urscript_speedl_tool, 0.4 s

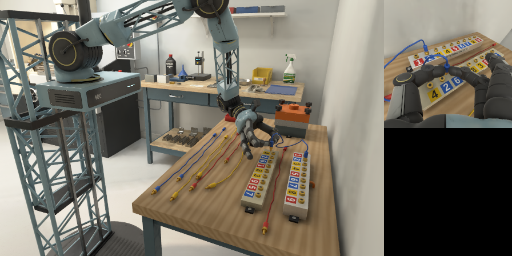R 290 387 876, 47 39 -79, -85 -2 -52, 5, tips 0 -18 157, 30 94 176, 0 11 161, -30 94 176. Base. Camera 1350, 0 35 94, 100 0 0

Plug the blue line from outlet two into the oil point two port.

speedl(in_tool([-0.011, -0.012, 0.001, 0.00, 0.00, 0.00]), a=5)
rq_move(255)
set_thumb([0.000, 0.000, 0.000])
set_index([0.000, 0.000, 0.000])
set_middle([0.000, 0.000, 0.000])
set_ring([0.000, 0.000, 0.000])
set_base([0.000, 0.000, 0.000])
